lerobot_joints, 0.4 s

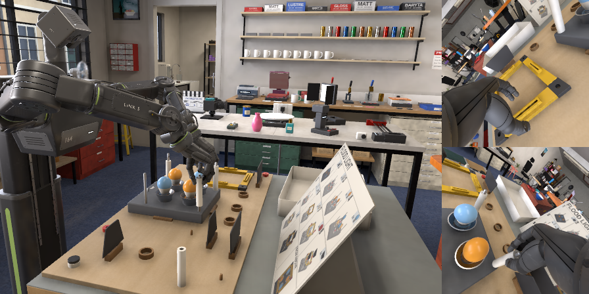R joints 114 36 -124 96 86 -37 34, 593 -117 140, 1 -2 -100, 86 51 0, 10, tips 13 25 105, 20 47 105, 5 49 105, -9 36 47, -19 35 43. L joints 104 65 -122 122 46 -53 74, 498 254 58, 0 0 -100, -100 2 0, 50, tips 12 -8 104, 20 -70 105, 5 -70 105, -8 -34 56, -18 -32 50. Torso joints 735. Base. Camera 860 -964 476, -23 94 -26, 97 25 3
{"right_j1.pos": 114.4, "right_j2.pos": 36.4, "right_j3.pos": -123.9, "right_j4.pos": 96.5, "right_j5.pos": 86.4, "right_j6.pos": -37.2, "right_j7.pos": 33.8, "right_grip.pos": 12, "right_thumb_x.pos": 12.6, "right_thumb_y.pos": 25.4, "right_thumb_z.pos": 104.6, "right_index_x.pos": 20.1, "right_index_y.pos": 46.6, "right_index_z.pos": 105.4, "right_middle_x.pos": 5.3, "right_middle_y.pos": 49.4, "right_middle_z.pos": 105.0, "right_ring_x.pos": -8.9, "right_ring_y.pos": 36.1, "right_ring_z.pos": 47.4, "right_little_x.pos": -18.7, "right_little_y.pos": 35.3, "right_little_z.pos": 43.2, "left_j1.pos": 104.0, "left_j2.pos": 64.9, "left_j3.pos": -122.4, "left_j4.pos": 121.6, "left_j5.pos": 46.5, "left_j6.pos": -53.5, "left_j7.pos": 73.8, "left_grip.pos": 62, "left_thumb_x.pos": 12.4, "left_thumb_y.pos": -8.1, "left_thumb_z.pos": 104.4, "left_index_x.pos": 20.2, "left_index_y.pos": -70.4, "left_index_z.pos": 105.3, "left_middle_x.pos": 5.4, "left_middle_y.pos": -70.4, "left_middle_z.pos": 105.2, "left_ring_x.pos": -8.1, "left_ring_y.pos": -33.7, "left_ring_z.pos": 55.6, "left_little_x.pos": -17.9, "left_little_y.pos": -32.5, "left_little_z.pos": 49.9, "t1.pos": 735.5, "forward.pos": 0.0, "left.pos": 0.0, "turn_left.pos": 0.0}

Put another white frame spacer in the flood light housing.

{"right_j1.pos": 112.5, "right_j2.pos": 36.1, "right_j3.pos": -124.6, "right_j4.pos": 96.5, "right_j5.pos": 83.2, "right_j6.pos": -35.5, "right_j7.pos": 36.1, "right_grip.pos": 0, "right_thumb_x.pos": 12.6, "right_thumb_y.pos": 35.1, "right_thumb_z.pos": 102.2, "right_index_x.pos": 19.5, "right_index_y.pos": 44.1, "right_index_z.pos": 104.6, "right_middle_x.pos": 5.0, "right_middle_y.pos": 43.4, "right_middle_z.pos": 102.3, "right_ring_x.pos": -9.1, "right_ring_y.pos": 36.2, "right_ring_z.pos": 47.3, "right_little_x.pos": -18.4, "right_little_y.pos": 35.3, "right_little_z.pos": 43.1, "left_j1.pos": 104.0, "left_j2.pos": 65.0, "left_j3.pos": -122.4, "left_j4.pos": 121.6, "left_j5.pos": 46.5, "left_j6.pos": -53.5, "left_j7.pos": 73.8, "left_grip.pos": 61, "left_thumb_x.pos": 12.5, "left_thumb_y.pos": -7.9, "left_thumb_z.pos": 104.6, "left_index_x.pos": 20.2, "left_index_y.pos": -70.3, "left_index_z.pos": 105.3, "left_middle_x.pos": 5.4, "left_middle_y.pos": -70.2, "left_middle_z.pos": 105.2, "left_ring_x.pos": -8.4, "left_ring_y.pos": -34.0, "left_ring_z.pos": 54.8, "left_little_x.pos": -17.7, "left_little_y.pos": -32.5, "left_little_z.pos": 50.0, "t1.pos": 735.5, "forward.pos": 0.0, "left.pos": 0.0, "turn_left.pos": 0.0}
